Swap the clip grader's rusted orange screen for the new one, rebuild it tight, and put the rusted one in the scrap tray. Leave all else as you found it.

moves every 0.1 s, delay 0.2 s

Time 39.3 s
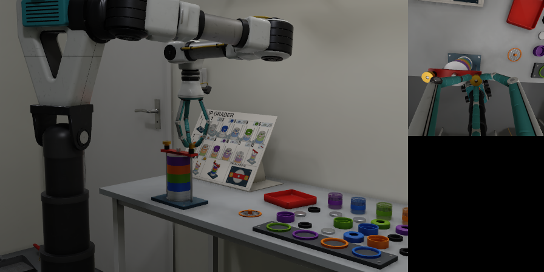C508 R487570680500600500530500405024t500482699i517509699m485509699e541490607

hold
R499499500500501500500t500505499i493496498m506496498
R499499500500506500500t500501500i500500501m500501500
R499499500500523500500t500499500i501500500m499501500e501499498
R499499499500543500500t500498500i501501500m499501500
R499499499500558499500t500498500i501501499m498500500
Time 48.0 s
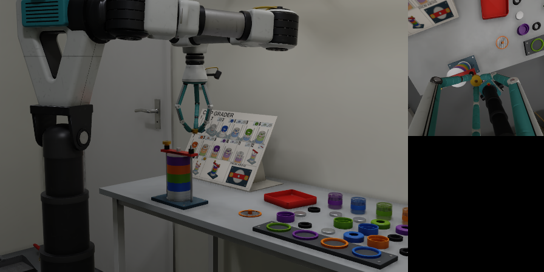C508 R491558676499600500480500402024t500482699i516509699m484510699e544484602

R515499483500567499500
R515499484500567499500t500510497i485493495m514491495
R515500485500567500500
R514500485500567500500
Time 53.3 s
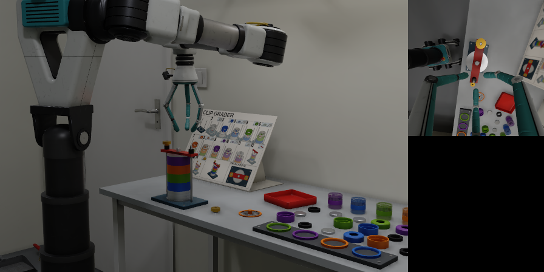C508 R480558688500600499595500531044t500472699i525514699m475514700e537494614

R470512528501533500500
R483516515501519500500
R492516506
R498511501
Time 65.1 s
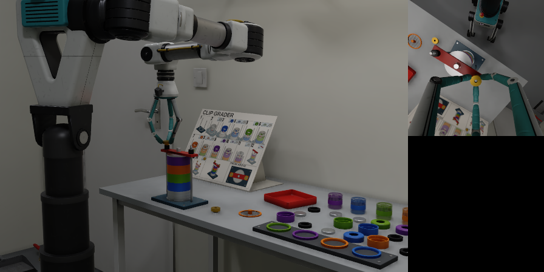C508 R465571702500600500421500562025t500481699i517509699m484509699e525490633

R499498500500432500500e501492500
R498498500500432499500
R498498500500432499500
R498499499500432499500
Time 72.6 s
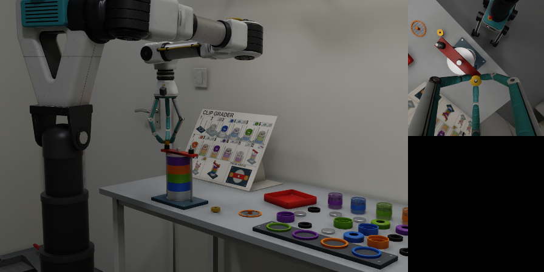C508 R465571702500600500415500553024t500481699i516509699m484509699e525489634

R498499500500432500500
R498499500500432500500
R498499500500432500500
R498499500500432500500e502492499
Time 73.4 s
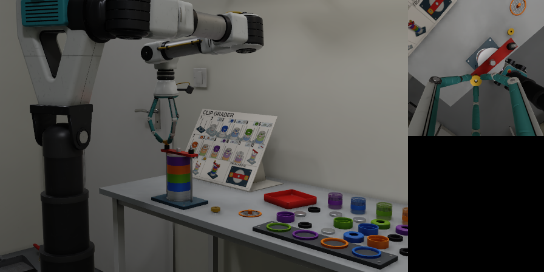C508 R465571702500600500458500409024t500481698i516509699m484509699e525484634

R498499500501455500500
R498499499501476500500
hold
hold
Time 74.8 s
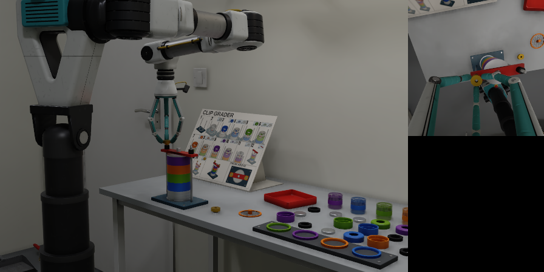C508 R465570702500600500505500400029t500480699i519511700m483511699e525483634

R499499500500567500500t500497500i503502500m496501500
R499499500500567500500t500497501i503501500m497501500
R498499499500568500500
R498499499500568500500e500507499
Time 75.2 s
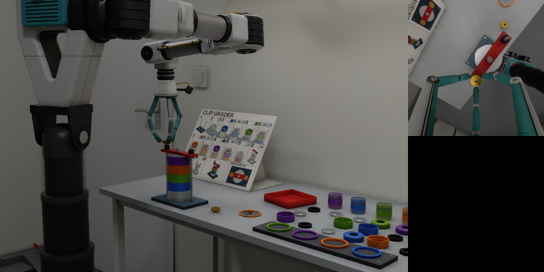C508 R465570702500600500434500425035t500476699i520513699m479512699e525485634

R498499500500568500500
R499499500500568500500
R499499500500568500500
R499499500500568500500e500508498
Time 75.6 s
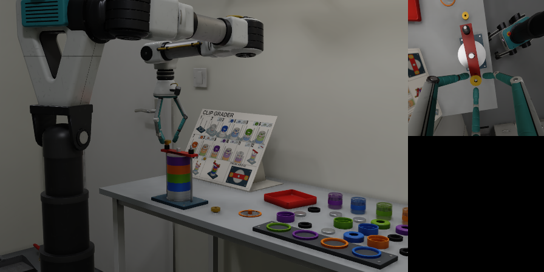C508 R465570702500600500400500506039t500474700i522513699m478513699e525487634

R499499499500568500500
R498499499500567500500
R498499499500567500500e500508498
R499499500500568500500
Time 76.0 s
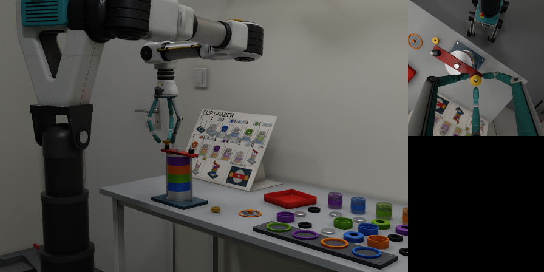C508 R465570702500600500435500576039t500474700i522513699m478513699e525490633

R499499500500568500500
R499499500500568500500e500508498
R498499499501568500500
R499499499500568500500
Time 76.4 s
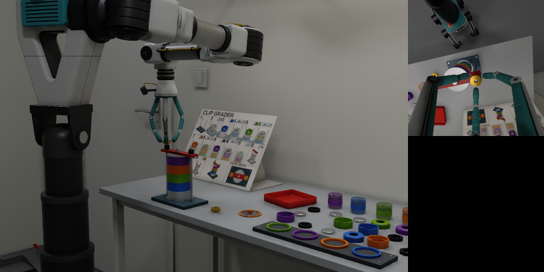C508 R465570702500600500509500600039t500474700i522513699m478513699e525494633

R498499499500568500500
R499499500500568500500e499509498
R498499500500567499500
R499499499500567499500
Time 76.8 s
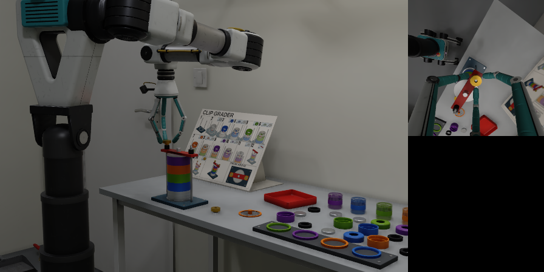C508 R465570702500600500572500570039t500474700i522513699m478513699e525497632

R498499499501564500500
R499499500501546500500
hold
hold
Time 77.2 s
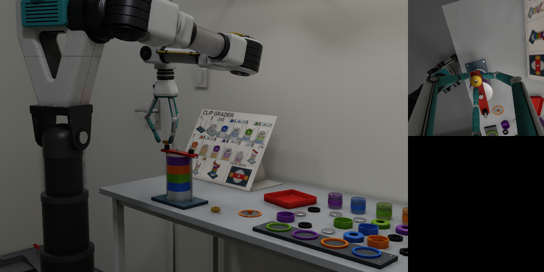C508 R465570702500600500599500490039t500474700i522513699m478513699e524500632

hold
R498499499
R498499499500500500500
hold
Rt500506500i495497500m504498500
Rt500510500i491495500m509495500
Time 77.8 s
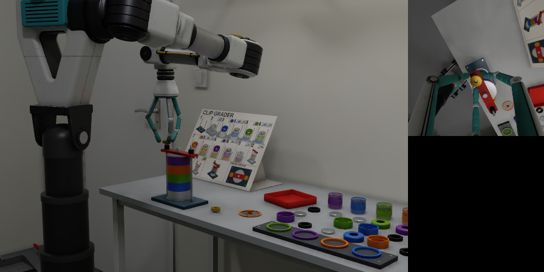C508 R465571702500600500597500477039t500474700i522513699m478513699e523502631

Rt500504499i495497499m505497499
Rt500501500i499500500m499500500
Rt500504499i496497499m504498499
Rt500509498i490494497m510494497
Ri489494497m511494497
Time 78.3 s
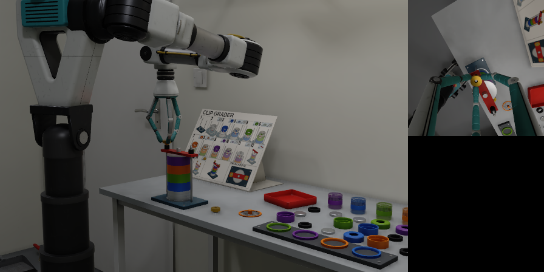C508 R465571702500600500597500477027t500480699i517510699m482510699e523502631

Rt500508498
R499499499500488500500e502494500
R499499499500467500500m510494497
R499498499500447499500i489493496
R499498499500437499500t500509497m511495496
R499499499500433500500m512495496e503488501
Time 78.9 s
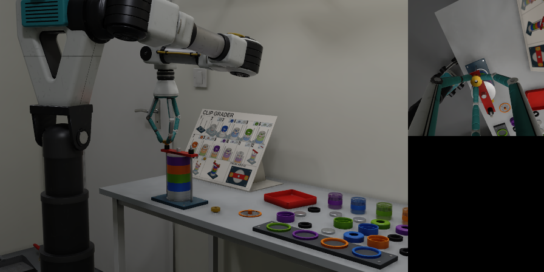C508 R465571702500600500599500484025t500482699i516510699m483509699e524501632

R499499500499432500500t500510497i488492496m513494496
R499498500500432500500i488491495
R499498500500432500500t500511497i487491495m514494496
R499498500500432500500e502489501
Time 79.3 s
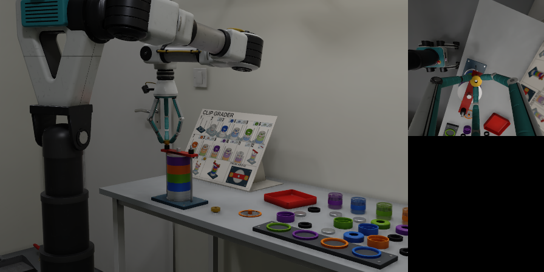C508 R465571702500600500578500562024t500482699i516510699m483509699e525497632

R499499500500432500500m514494495
R499499500500433499500
R499498500500433499500
R499498500500432500500e501491501
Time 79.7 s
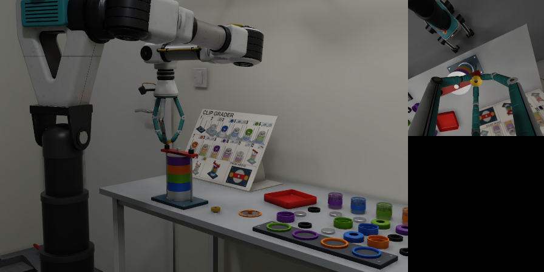C508 R465570702500600500510500600024t500482699i516509699m483509699e525493633

R498498500500432500500
R498498500500432500500
R498498500500432500500
R498499500500432499500e500491502
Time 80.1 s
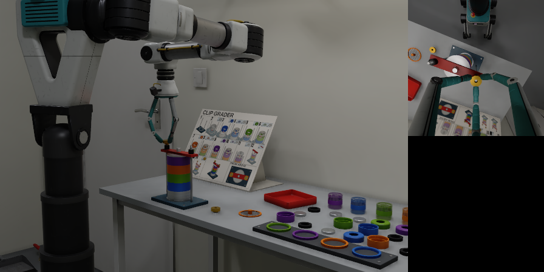C508 R465570702500600500443500582024t500482699i516509699m484509699e525491633

R498499500500432499500
R498498500500432499500
R498498500500432500500
R498498500499432500500e501493500
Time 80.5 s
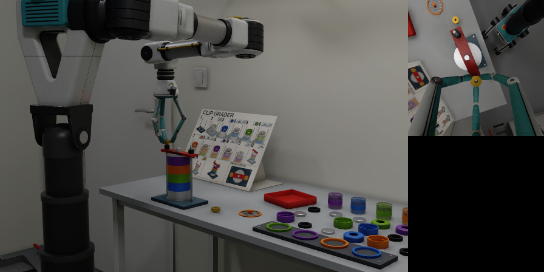C508 R465570702500600500400500507024t500482699i516509699m484509699e525488634

R498498500500432500500
R498498500500432500500e501492500
R498499499500432500500i486492495m512493496
R498499499500432500500
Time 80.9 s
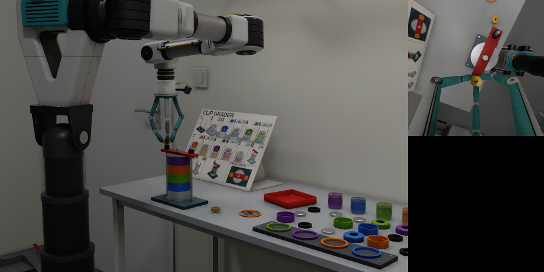C508 R465570702500600500426500433024t500482699i516509699m484510699e525485634

R498498499500432499500e501491500
R498498499500444500500
R498498499500466500500
R498499499500485500500
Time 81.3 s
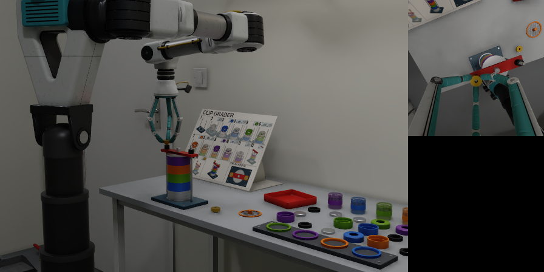C508 R465570702500600500497500400024t500482699i516509699m483509699e525483634

hold
hold
hold
R498499499500502500500t500508498i489494497m510495497
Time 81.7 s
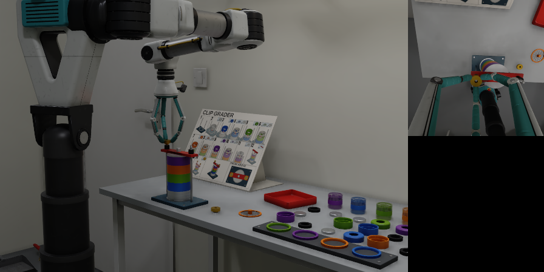C508 R465570702500600500527500404024t500482699i516509699m483509699e525482635

R498498499500506500500t500503499i496498499m503498499
R498498499500523500500t500499500i501500500m499500500
R498499499500542500500t500499500i501501500m499500500
R499499500500558500500t500498500i501502500m498501500
R499499500500565500500t500498500i501502500m498501500e501506498
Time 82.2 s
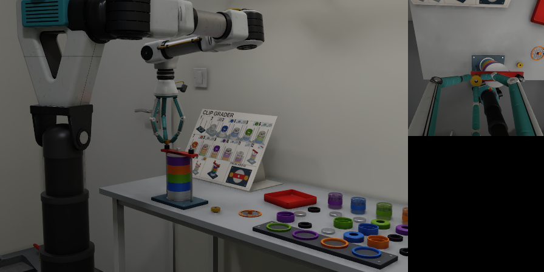C508 R465570702500600500519500402026t500481699i518509700m483510699e525482635

R499499500500567500500t500494500i504503500m495503500
R499499500500568500500m496502500
R499499499500568500500e501506498
R499499499500568500500
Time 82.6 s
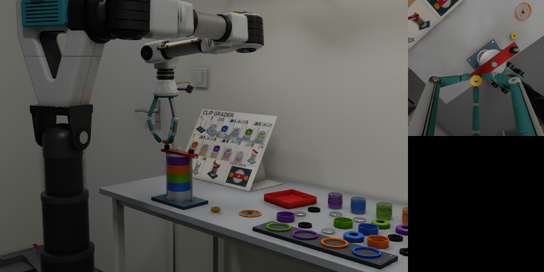C508 R465570702500600500450500413033t500477700i520512700m480511699e525484634

R499499500500568499500
R498499500500568500500
R498499500500568500500e500506499
R498499499500568500500
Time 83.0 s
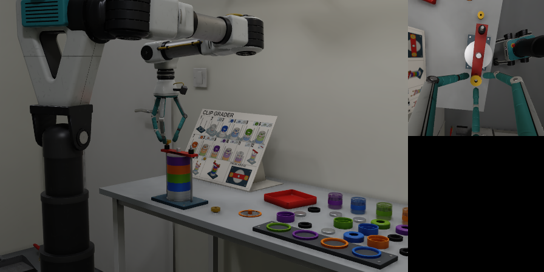C508 R465570702500600500406500466040t500474700i523513700m478513699e525487634

R499499499500567500500
R499499499500567500500
R499499500500568500500
R499499500500568500500e500507498
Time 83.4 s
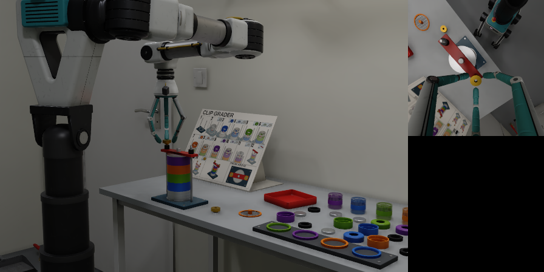C508 R465570702500600500415500553040t500474700i523513700m477513699e525489634

R498499500500568500500
R498499499500568499500
R498499499500568499500
R498499499501568500500e500510497
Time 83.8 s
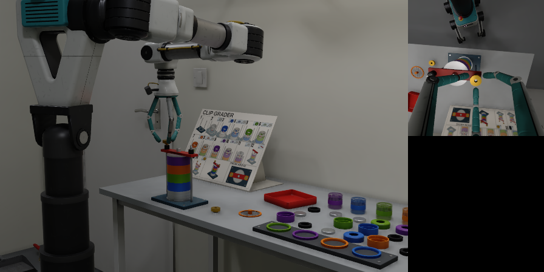C508 R465570702500600500470500595040t500474700i523513700m477513699e525492633

R499499500501567500500
R499499500501567500500
R499499499500568500500e500509497
R498499500500568500500
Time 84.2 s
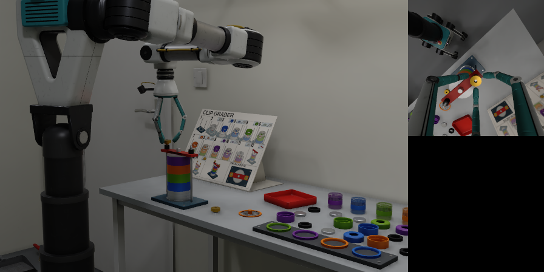C508 R465570702500600500556500583040t500474700i523513700m477513699e525495632

R499499500500568500500
R498499499500564500500
R499499499500546500500e500506498
hold
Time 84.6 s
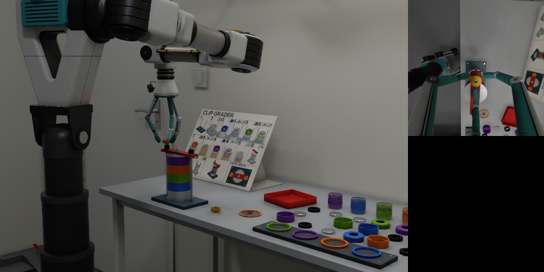C508 R465570702500600500596500527040t500474700i523513700m477513699e524499632

hold
hold
hold
Rt500503500i497498499m502499500
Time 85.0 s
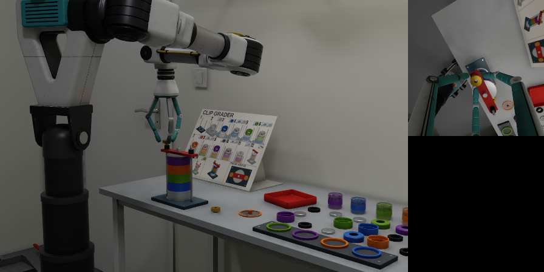C508 R465570702500600500597500477040t500474700i523513700m477513699e524500632

Rt500509500i492495499m507496500
Rt500502499i497498499m502499499
Rt500506498i492496498m508496498
Rt500500501i501500500m503499500
Rt500498501i501501501m498501501
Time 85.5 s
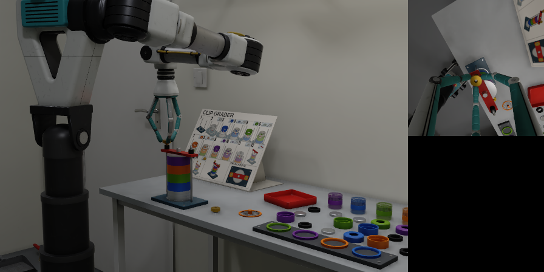C508 R465570702500600500597500477029t500479699i518510699m482510699e524500632

Rt500501499i496498499m503499499
R498499500t500506497i490495497m508495497
Rt500509497i488493496m511493496
Rt500507499i491494498m509495498
R498498500500497500500i491494497
R498498500500478500500m510495497
R498499500500456500500i490494497
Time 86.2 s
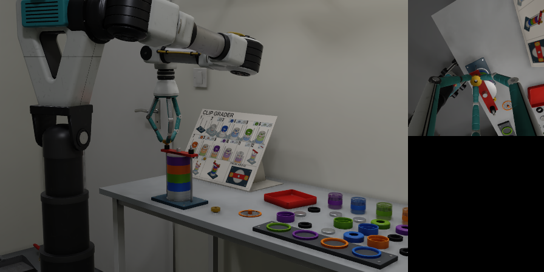C508 R465570702500600500597500477025t500481698i516510699m483509699e524500632

R498499499500440500500m511494496
R499499499500434500500i490493496e503487501
R499498500500433500500t500507498i490492496m512495496
R499498500500432500500
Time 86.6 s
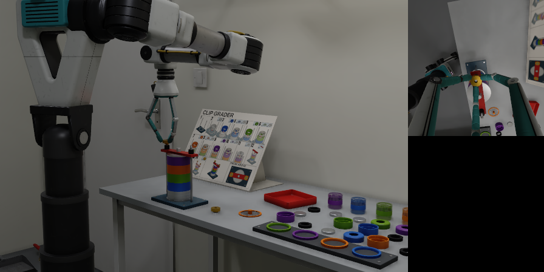C508 R465570702500600500600500508025t500482699i516510699m483509699e524499632

R498499499500432500500
R498499499500432500500i489493496m512495496
R498499500500432500500t500508498m513495496e502488501
R499498500500432500500i488492496m513494496
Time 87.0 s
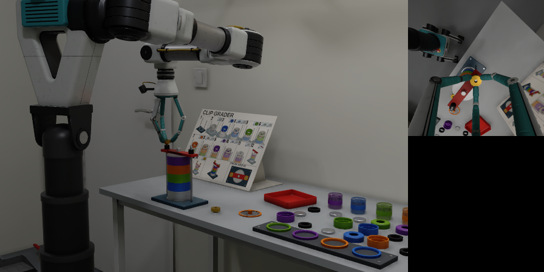C508 R465570702500600500556500583025t500481699i516509699m483509699e525495633

R499498500500432500500
R499499500500433500500
R499499500500433500500t500509497m513494496
R498499500500432500500m514494496e501491501
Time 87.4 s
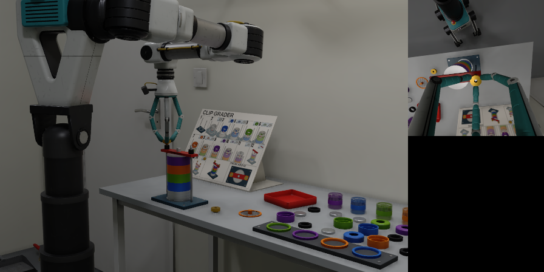C508 R465570702500600500489500599025t500481699i516509699m484509699e525492633

R498499500500432500500i487492495
R498498500500432499500
R499498499500432499500
R498498499500432500500
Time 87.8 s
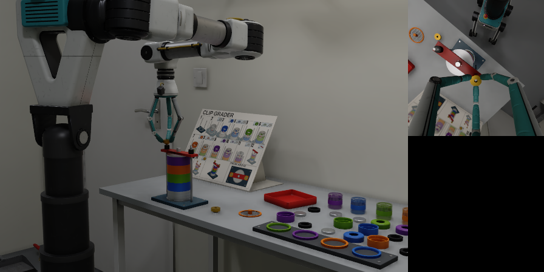C508 R465570702500600500416500554024t500481699i516509699m484509699e525489634

R499499500500432500500e501493500
R499499500500432500500
R499499500500432500500
R498498500500432500500e501492500
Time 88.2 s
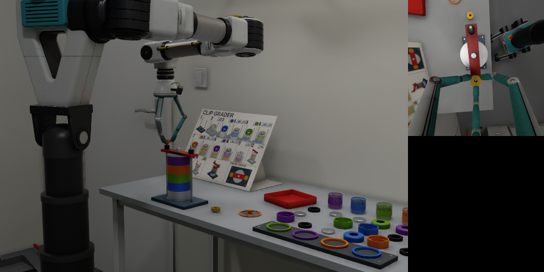C508 R465570702500600500403500477024t500481699i516509699m484509699e525487634

R498498500500432500500
R498499500500432499500
R498499499500432499500
R499498499500436499500e500493501
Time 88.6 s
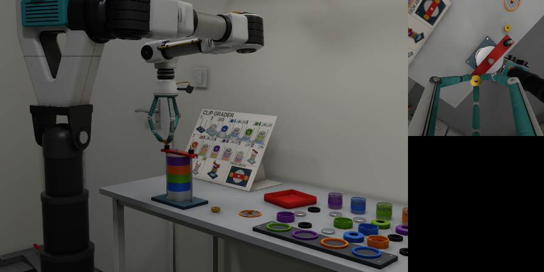C508 R465570702500600500441500419024t500481698i516509699m484510699e525484634

R499497499500455500500
R499496500500476500500i485493495m512492495
hold
hold
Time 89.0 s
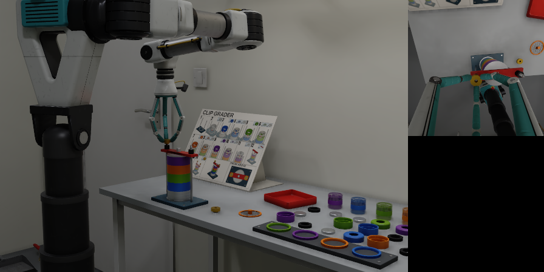C508 R465570702500600500520500402024t500481698i517509699m485510699e525482635

hold
hold
R499490499
R498481500500502500500
R497473501500510500500
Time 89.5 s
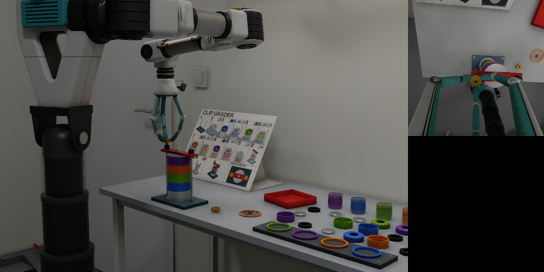C508 R465569702500600500527500404024t500481698i516509699m484510699e525481635

R494473504500521500500
R489480510500538500500
R484489515500552500500e487497514
R484495515500562500500e486499515
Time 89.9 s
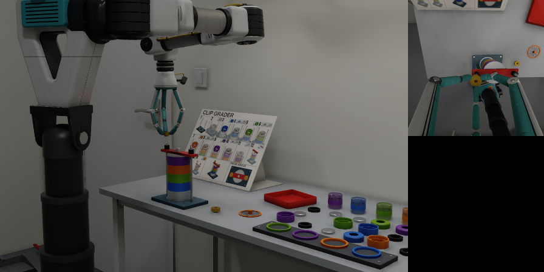C508 R465563703500600500521500402024t500481698i516509699m484509699e525478635

R487498512500565500500e490500510
R490499509500566500500e493502507
R491499508501566500500e493503507
R491500508500566500500e491503509
